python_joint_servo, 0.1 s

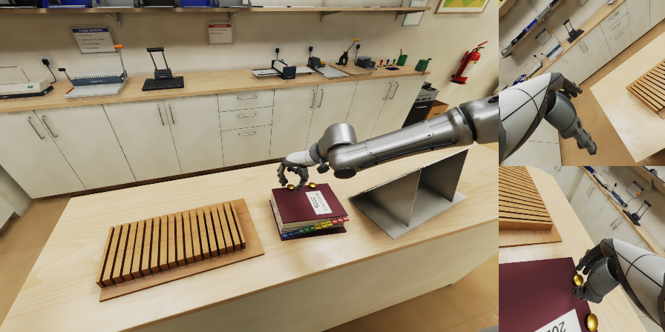R joints 94 76 -118 117 65 -18 35, 623 -270 93, -1 0 -100, 75 67 -1, 33, tips 15 26 134, 26 75 136, 7 75 135, -11 43 71. L joints -1 85 45 129 91 -99 35, 430 499 378, 0 0 -100, -100 -1 0, 104, tips 9 10 133, 25 -112 135, 6 -113 135, -11 -113 131. Torso joints 735. Base. Head -12 38. Camera 139 -18 586, 77 -17 -62, -21 -98 0
right.servo_j([1.638, 1.320, -2.059, 2.044, 1.140, -0.321, 0.606])
right.gripper.move(0.033)
right.move_thumb(0.015, 0.026, 0.134)
right.move_index(0.026, 0.075, 0.136)
right.move_middle(0.007, 0.075, 0.135)
right.move_ring(-0.011, 0.043, 0.071)
left.servo_j([-0.012, 1.477, 0.794, 2.246, 1.596, -1.723, 0.617])
left.gripper.move(0.104)
left.move_thumb(0.009, 0.010, 0.133)
left.move_index(0.025, -0.112, 0.135)
left.move_middle(0.006, -0.113, 0.135)
left.move_ring(-0.011, -0.113, 0.131)
torso.move(0.735)
base.move(0.000, 0.000, 0.000)
head.move(-0.211, 0.662)

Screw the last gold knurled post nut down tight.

right.servo_j([1.703, 1.285, -2.062, 1.978, 1.720, -0.307, -0.057])
right.move_thumb(0.014, 0.026, 0.134)
right.move_middle(0.007, 0.076, 0.136)
right.move_ring(-0.011, 0.044, 0.070)
left.servo_j([-0.012, 1.475, 0.794, 2.248, 1.596, -1.723, 0.618])
